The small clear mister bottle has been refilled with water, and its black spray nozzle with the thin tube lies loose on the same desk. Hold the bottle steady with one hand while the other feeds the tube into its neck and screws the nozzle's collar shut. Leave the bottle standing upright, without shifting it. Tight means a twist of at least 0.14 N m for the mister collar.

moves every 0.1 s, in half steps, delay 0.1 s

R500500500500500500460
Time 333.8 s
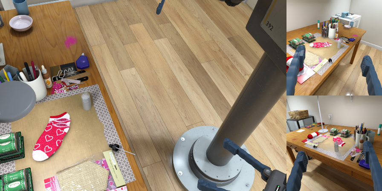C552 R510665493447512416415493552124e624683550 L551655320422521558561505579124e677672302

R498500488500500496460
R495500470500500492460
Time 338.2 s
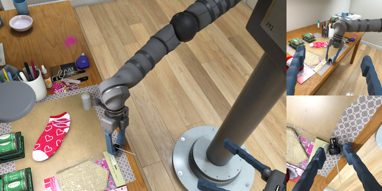C552 R490730363503597474554520582040e545648438 L551655320422521558561505579124e677672302

hold
hold
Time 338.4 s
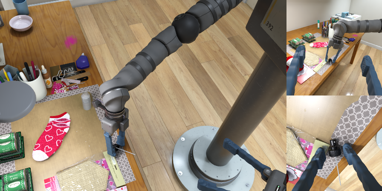C552 R490731362503597474554520582040e545648437 L551655320422521558561505579124e677672302

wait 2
R500502500500502500480 L500500500500500500460
L500500500500500500460
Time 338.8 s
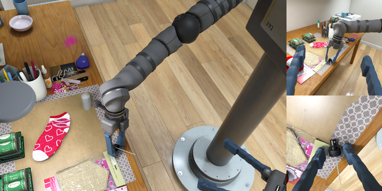C552 R490731362503597475554520582040e546648437 L551655320422521558561505579124e677672302

L500500500500500500460
L500500500500500500460
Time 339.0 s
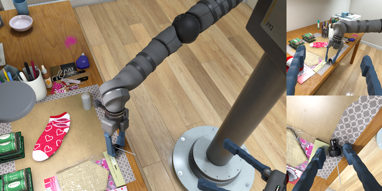C552 R490731362503597475554520582035e546648437 L551655320422521558561505579103e677672302

L500500500500500500464
hold
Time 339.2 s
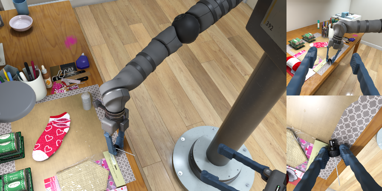C552 R490731362503597475554520582025e545648437 L551655320422521558561505579070e677672302

R500500500500500500493
R500500500500500500504
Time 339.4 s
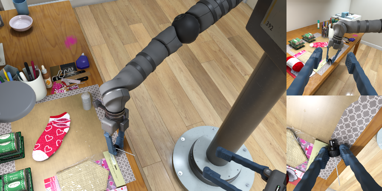C552 R490731362503597475554520582025e545648437 L551655320422521558561505579054e677672302

R500490500 L494504508
R500470500498498500500 L481510519
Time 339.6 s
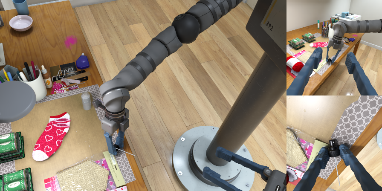C552 R490731362503597475554520582025e545648437 L551655320422521558561505579054e677672302

R496452502494492506500 L469518533
R492440508485484513500 L456524544500498498500
